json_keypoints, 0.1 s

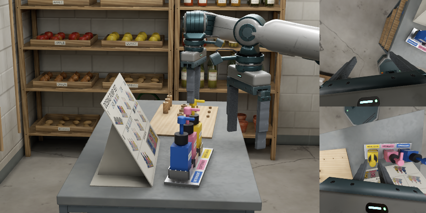R 580 -206 211, 0 0 -100, 70 72 0, 39. L 675 311 254, 0 0 -100, 0 -100 0, 128. Base. Camera 1323 1401 679, -35 -90 -27, -93 36 0
{"right": {"points": [580.6, -205.4, 330.6, 559.6, -227.0, 210.6, 601.0, -184.3, 210.5]}, "left": {"points": [674.8, 311.2, 374.1, 674.6, 237.2, 254.1, 674.5, 385.2, 254.1]}, "base": [0.0, 0.0, 0.000]}

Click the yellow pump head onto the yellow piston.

{"right": {"points": [580.3, -205.7, 342.2, 559.4, -227.3, 222.2, 600.8, -184.6, 222.1]}, "left": {"points": [674.8, 311.2, 374.1, 674.5, 237.2, 254.1, 674.4, 385.2, 254.1]}}
